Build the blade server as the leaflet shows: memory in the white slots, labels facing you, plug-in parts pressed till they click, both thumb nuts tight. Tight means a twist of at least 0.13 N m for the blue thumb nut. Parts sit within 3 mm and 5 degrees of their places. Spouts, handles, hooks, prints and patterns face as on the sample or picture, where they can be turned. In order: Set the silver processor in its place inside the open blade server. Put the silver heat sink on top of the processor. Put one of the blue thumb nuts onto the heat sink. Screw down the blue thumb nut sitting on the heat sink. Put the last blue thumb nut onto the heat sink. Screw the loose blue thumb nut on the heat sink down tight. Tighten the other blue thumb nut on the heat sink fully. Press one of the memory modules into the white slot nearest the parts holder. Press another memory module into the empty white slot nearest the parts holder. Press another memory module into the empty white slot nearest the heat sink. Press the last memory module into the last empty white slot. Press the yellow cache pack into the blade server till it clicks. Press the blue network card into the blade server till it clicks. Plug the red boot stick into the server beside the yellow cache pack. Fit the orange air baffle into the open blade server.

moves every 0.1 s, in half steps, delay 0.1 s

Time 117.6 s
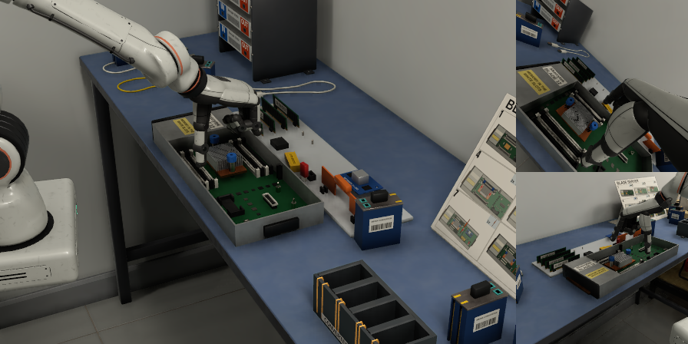C530 R474707650510599508576488564084t521494677i521636679m508562605r486557594l470555585e357598607

R508486519498516502500t500501500i500503499m501500500r499500500l500501500
R509488525500520500500t500502499i500500499l500501500
R508492529500522500500t500500499i500501499m500500501r500500501l500500501
R508494529500522500500t500499500i500499500
R510496527500520500500t500513501i500487501m500500498r500500498l501500498
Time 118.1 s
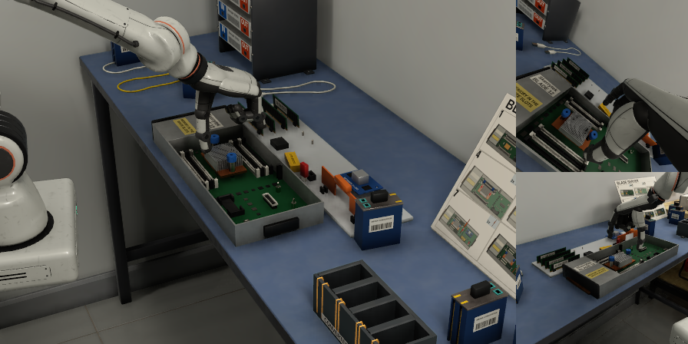C530 R476704656509599505585490552079t521499677i521635678m509562605r486557594l470556585e356598606

R507498523500518500500t500501500i500500499m500500499r500500499l501500500
R507498523500516500500t500502500i500499500
R505498523500516502500t500494499i500505499m500500501r500500501
R507500523500518502500
R507500523500518500500
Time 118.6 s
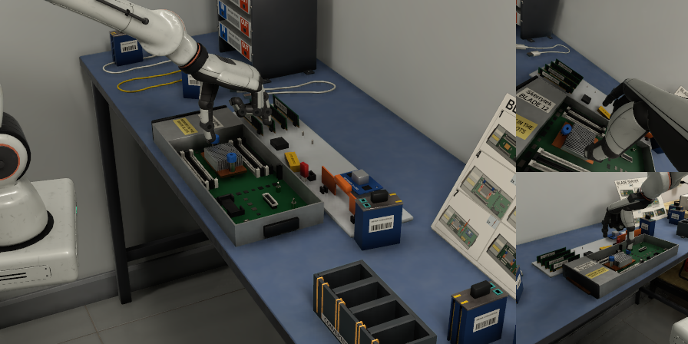C530 R479704663508600503593491535075t521501677i521632678m509562605r486557593l470556585e360598606

R507500525500520500500
R511498532500526502500
R515498540500530502500
R517500543500534500500
R517500543498536500500
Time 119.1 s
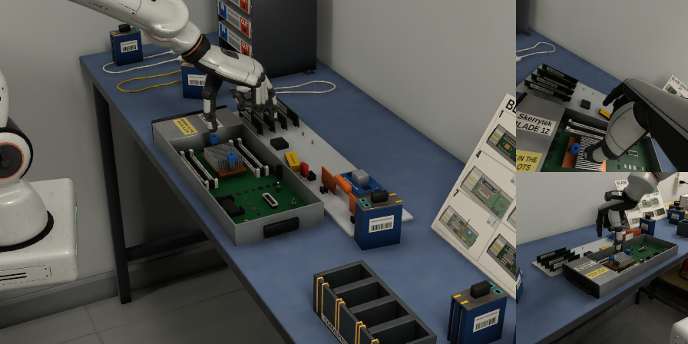C530 R481704671508600502598492516077t521500676i521633678m509562605r486557594l470556585e366597609

R518498545498536502500
R518498545500534502500
R518500545500534502500
R516500546500536502500
R516500544500536502500
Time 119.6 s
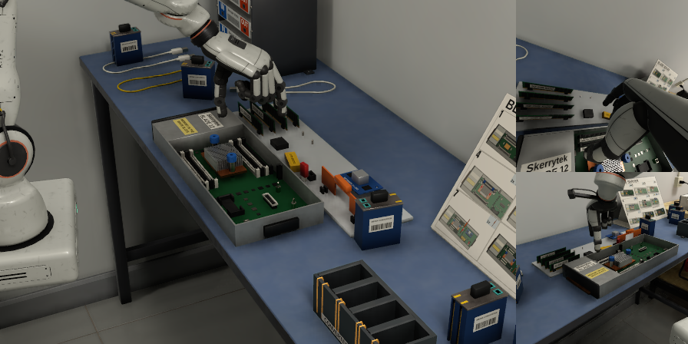C530 R487704685506600499597494478077t521500676i521633678m509562605r486557594l470556585e382600625

R517500543500534502500
R518500545500534502500
R516498544500534502500
R516498544500536502500
R517500543500536502500
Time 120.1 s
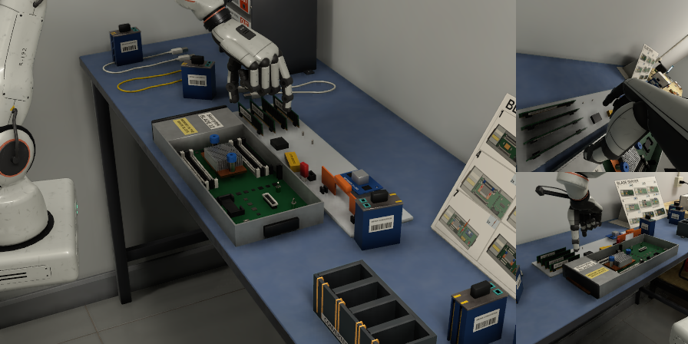C530 R492704697504600498584495447077t521500676i521633678m509562605r486557594l470556585e394609641

R516500544502534502500
R516498544502534502500
R517498543502534502500
R517500543500534502500
R515502542500532502500
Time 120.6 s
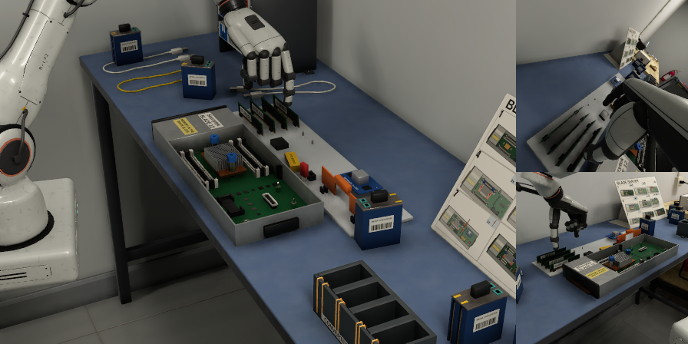C530 R496704709503600498564497424077t521500676i521633678m509562605r486557594l470556585e403620654

R514508538502530502500
R510512528502524502500
R508514519500516502500
R504512509500508500500
R502512502
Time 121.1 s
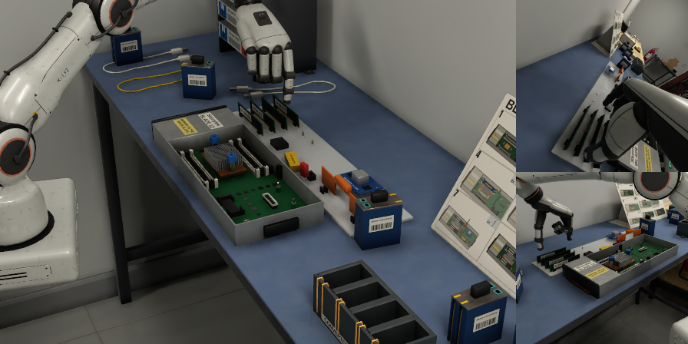C530 R499706718501600499543498410077t521500676i521633678m509562605r486557594l470556585e414640667

R500506498502500500500
hold
hold
hold
hold
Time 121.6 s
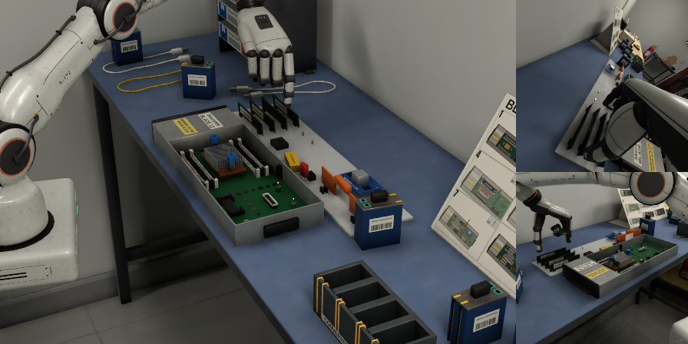C530 R499708719501600499541499409077t521500676i521633678m509562605r486557594l470556585e414642668

hold
hold
R497496497
hold
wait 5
R497500495502500498500
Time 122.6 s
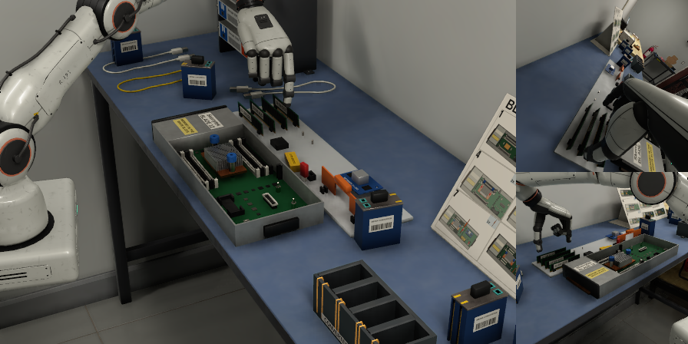C530 R499708719501600499541499409077t521500676i521633678m509562605r486557594l470556585e414642668

R495506495503500495500
R495512495503500495500
R493518495503500493500
R493522495503500495500
R495520495503500497500
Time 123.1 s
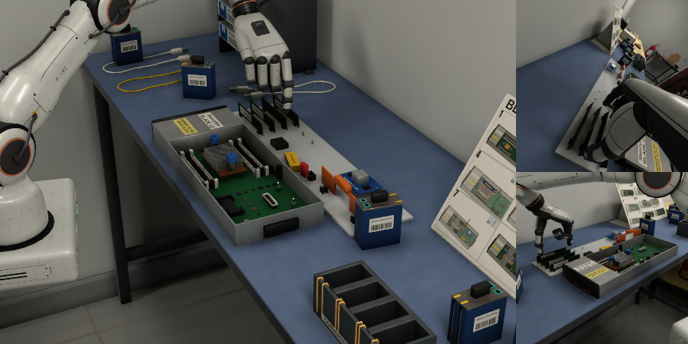C530 R498713718505600501542499409077t521500676i521633678m509562605r486557594l470556585e412637666

R499512496
R499506496
hold
hold
hold
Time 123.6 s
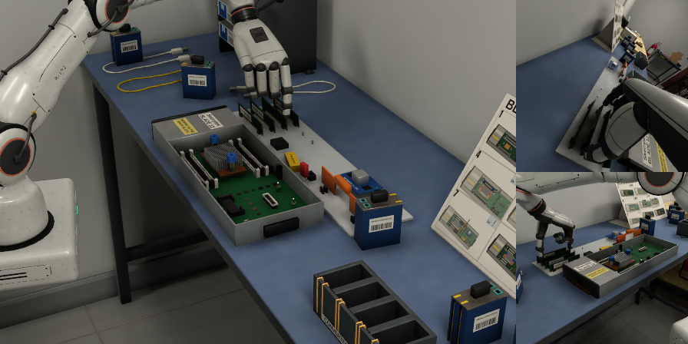C530 R499715718506600502542500409077t521500676i521633678m509562605r486557594l470556585e411636665

R498498498
R498500498
R497502497
R497504497
R500502498
R500504498
hold
